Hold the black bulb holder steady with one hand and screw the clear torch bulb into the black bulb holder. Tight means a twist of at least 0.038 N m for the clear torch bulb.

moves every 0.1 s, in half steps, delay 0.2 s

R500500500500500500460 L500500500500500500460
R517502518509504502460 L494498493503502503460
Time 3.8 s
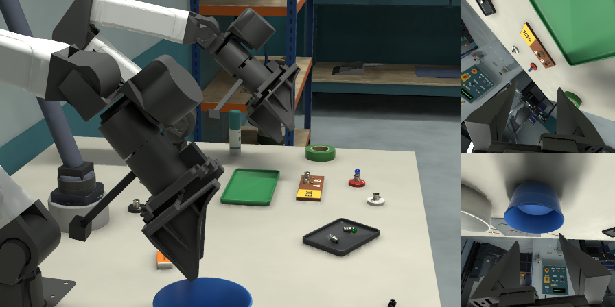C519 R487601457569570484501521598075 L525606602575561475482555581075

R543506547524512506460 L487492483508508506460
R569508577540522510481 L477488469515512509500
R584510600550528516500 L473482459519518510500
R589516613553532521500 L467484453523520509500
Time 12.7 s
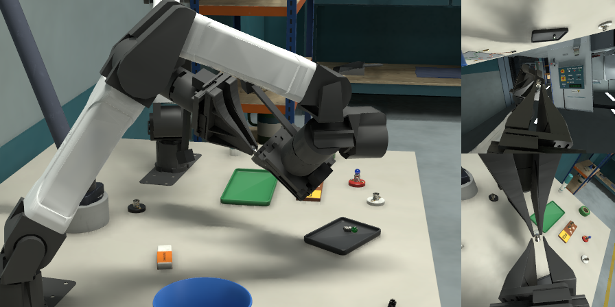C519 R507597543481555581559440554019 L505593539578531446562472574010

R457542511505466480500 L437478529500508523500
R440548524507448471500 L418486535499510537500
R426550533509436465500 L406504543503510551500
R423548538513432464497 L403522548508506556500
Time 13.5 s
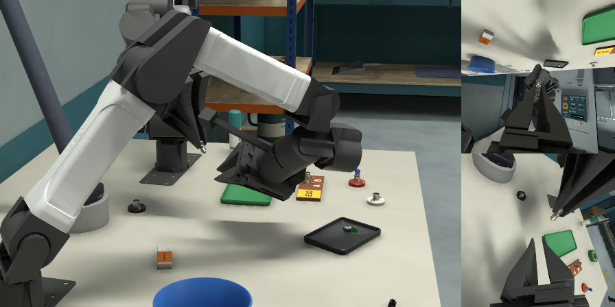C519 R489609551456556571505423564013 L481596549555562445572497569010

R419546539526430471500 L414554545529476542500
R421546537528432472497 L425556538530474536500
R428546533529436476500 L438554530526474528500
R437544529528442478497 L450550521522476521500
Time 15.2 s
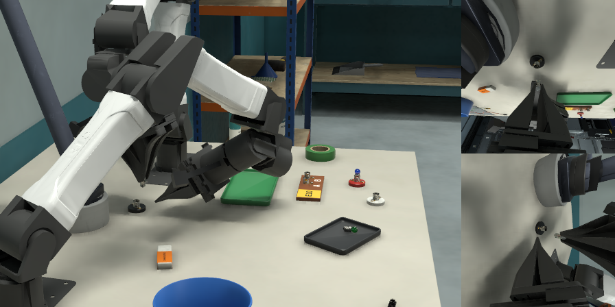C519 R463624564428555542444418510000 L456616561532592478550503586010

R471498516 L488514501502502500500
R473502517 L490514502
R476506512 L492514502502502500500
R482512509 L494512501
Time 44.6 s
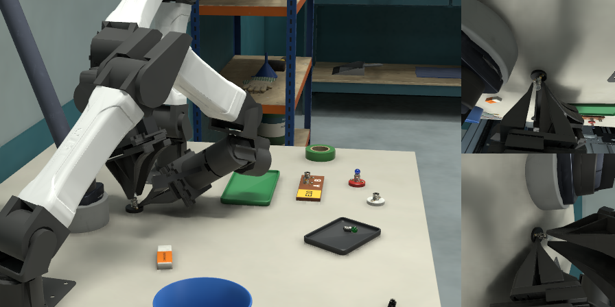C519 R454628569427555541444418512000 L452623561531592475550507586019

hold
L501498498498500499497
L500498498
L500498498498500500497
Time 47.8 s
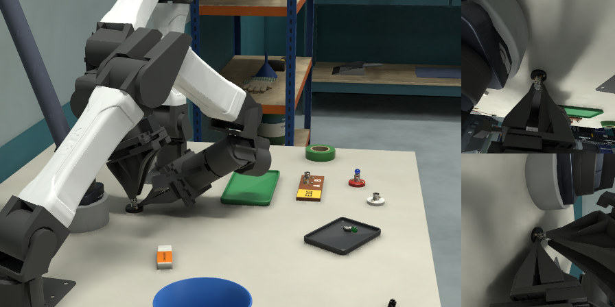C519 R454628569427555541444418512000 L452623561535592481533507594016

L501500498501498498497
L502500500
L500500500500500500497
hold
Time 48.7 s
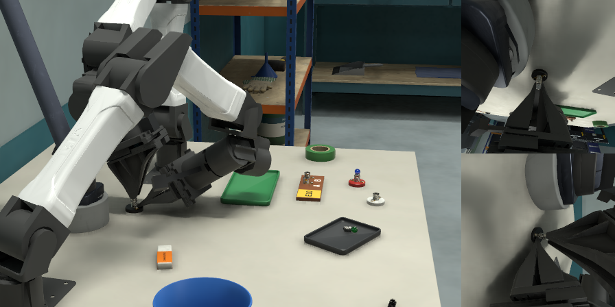C519 R454628569427555541444418512000 L452623560535592481533507594010

L495504505499642496500
L496506507499644496500
L494506510499644494500
L497506511499642494500
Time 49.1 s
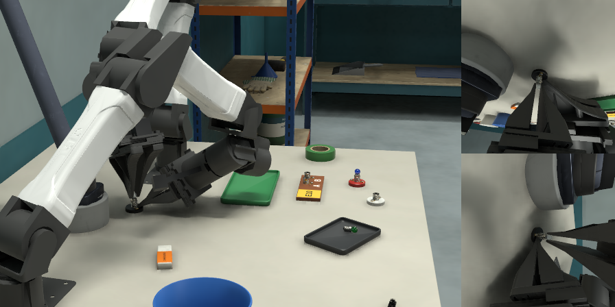C519 R454628569427555541444418512000 L452622560513590458590507542010

L497506511499642494500
L499504511501634496500
L499504513501598498500
L499504511504548499509
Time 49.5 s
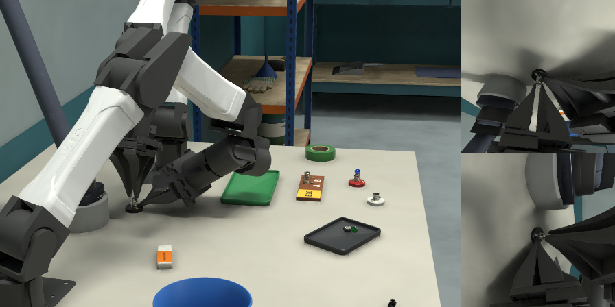C519 R454628569427555541444418512000 L451622559479588458592502460010

L498502509504476501500
L500502506505416505500
L501500504506378507500
L500500502504364509500
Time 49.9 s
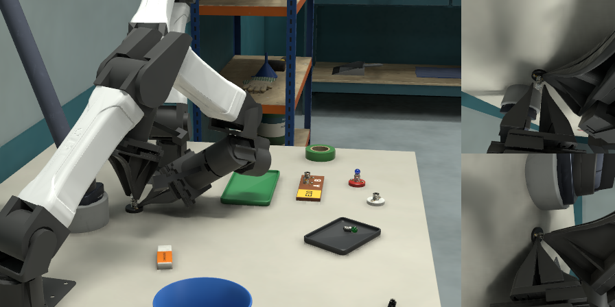C519 R454628569427555541444418512000 L451622560467589467571500430019

L500500498502360508500
L499502496501358506500
L501502498503358505500
L503502497503358505500
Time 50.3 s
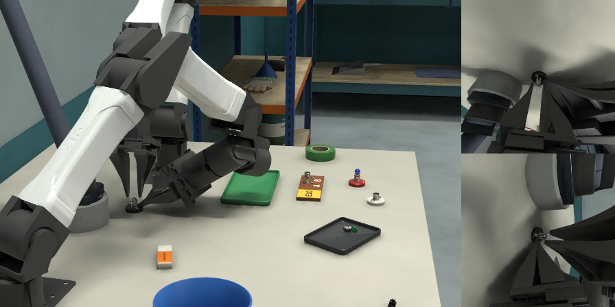C519 R454628569427555541444418512000 L451622560495590456600505499019

L503500495501358504500
L503500497500366502497
L503500497500404500500
L504498499500446500497
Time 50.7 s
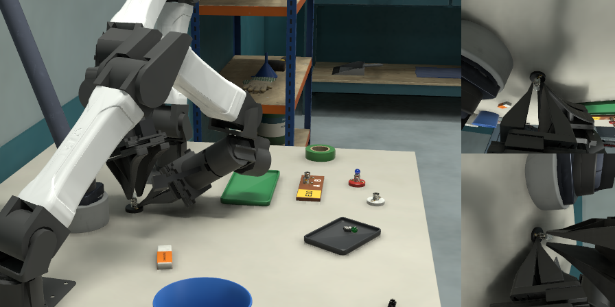C519 R454628569427555541444418512000 L451623561522591466574507567019

hold
L502498500500494498497
L500500498
L502500500501500498497
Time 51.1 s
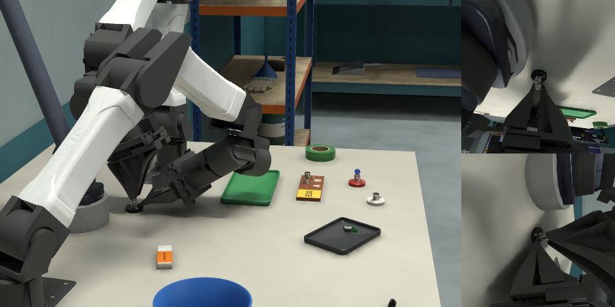C519 R454628569427555541444418512000 L452623561535592483528507596013

hold
hold
L500502502500548498500
L499502504499598496500
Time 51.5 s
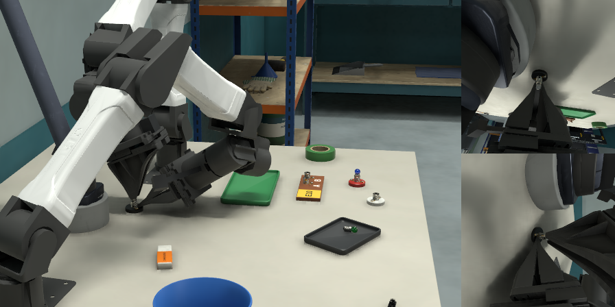C519 R454628569427555541444418512000 L452623561535592483528507596010

L497502505499634494500
L498502507499636494500
L498504507501600496500
L498504509501550498509
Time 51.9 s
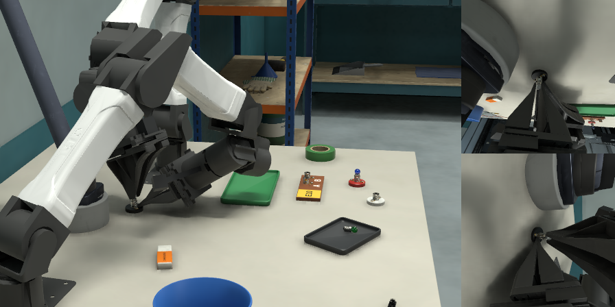C519 R454628569427555541444418512000 L452623560526591467566508575010

L498504507504476501500
L501502504505414505500
L502502501503376505500
L501500498501368504497
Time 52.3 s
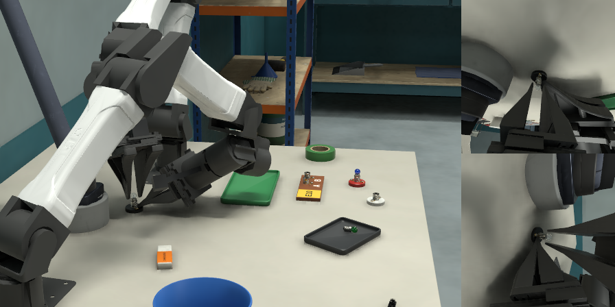C519 R454628569427555541444418512000 L451623560515590459588506546019

L503500497500402500500
L503500497500444498497
L502500500500478498500
L502500500500492498497
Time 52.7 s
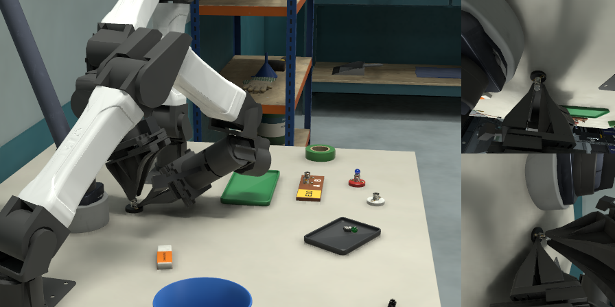C519 R454628569427555541444418512000 L452624561534592480537507593016

hold
L502498500501500498497
hold
hold
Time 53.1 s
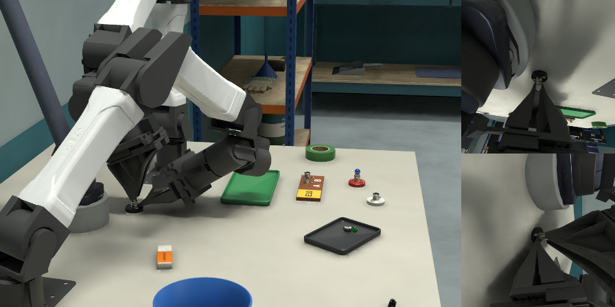C519 R454628569427555541444418512000 L452624561536592483528507596010

L500500502500550498500
L501500504499598496500
L497500505499632496500
L498500507499644494500
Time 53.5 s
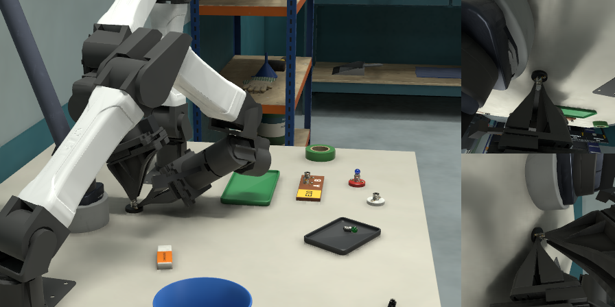C519 R454628569427555541444418512000 L452624560535592481534506594010

L496500509499646494500
L497500511499640494500
L498502509501602496500
L498502507502552500509
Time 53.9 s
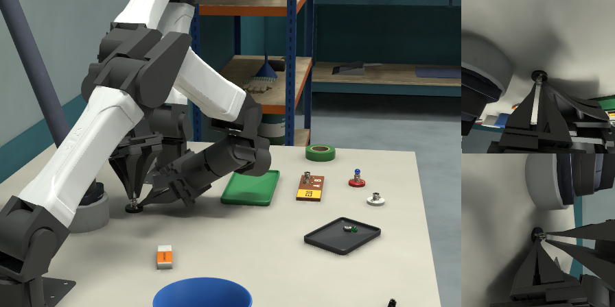C519 R454628569427555541444418512000 L452623560513590458591506541010

L497500503502478501500
L498500500503416503500
L501500498503374505500
L503498495501360506500
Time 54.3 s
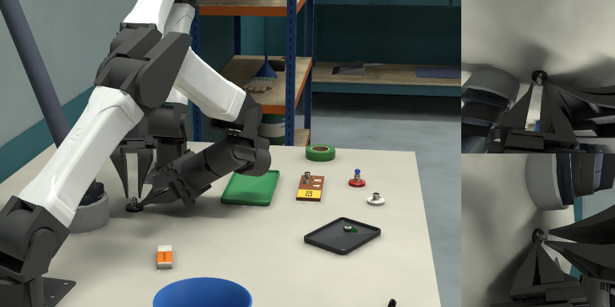C519 R454628569427555541444418512000 L451623561498590456600505504019

L503498495501356504500
L503500497500364502497
L503500497500400500500
L504500499500444498497
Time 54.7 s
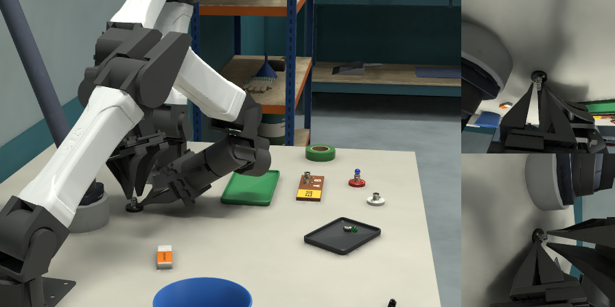C519 R454628569427555541444418512000 L451623561522591466575506566019

L501500498500478498500
L501500498500494500497
hold
L499500496498500500497
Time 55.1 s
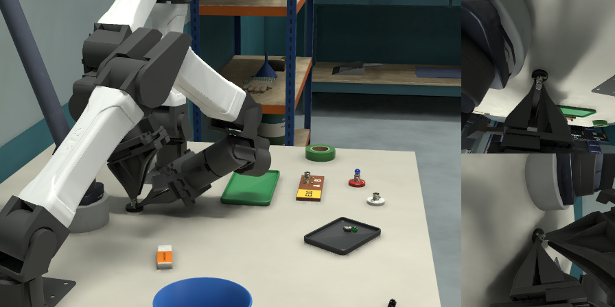C519 R454628569427555541444418512000 L452623561536592484529506596013

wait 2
R533592483492488469500
R542616477488484460500 L499500496498506500500
R550638471485480450500 L498500500498538500500
R561658464482480445500 L497502505496578501500
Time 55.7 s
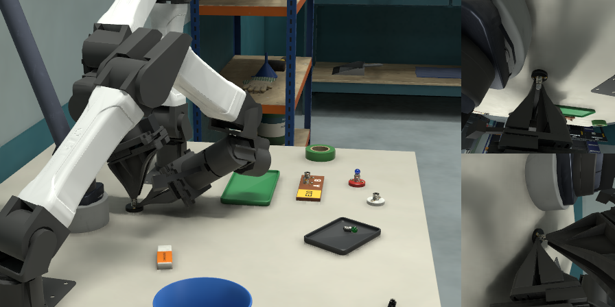C519 R454628569427555541444418512000 L452623561536592484528506596010

R565660463481480443500 L495502505496608499500
L495502503498618499500
R561660466 L494504501499606496500
L494504501500588498500
